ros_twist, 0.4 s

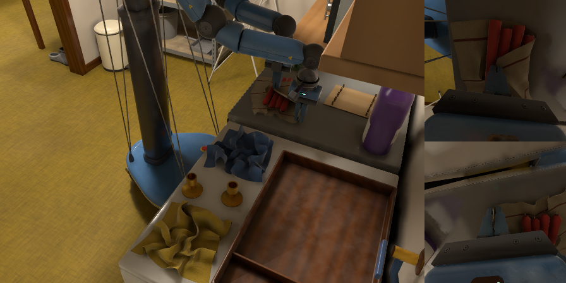R 600 -141 880, 0 0 -100, -100 1 0, 7. L 468 6 885, 0 0 -100, 100 -1 0, 2. Base. Camera 757 -1108 1610, -33 66 -67, 89 45 0

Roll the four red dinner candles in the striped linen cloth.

right_twist: {linear: {x: 0.000, y: 0.000, z: 0.000}, angular: {x: 0.00, y: 0.00, z: 0.00}}
right_gripper: {position: 0.004}
left_twist: {linear: {x: 0.007, y: 0.002, z: 0.015}, angular: {x: 0.00, y: 0.00, z: 0.00}}
left_gripper: {position: 0.003}
cmd_vel: {linear: {x: 0.000, y: 0.000}, angular: {z: 0.000}}
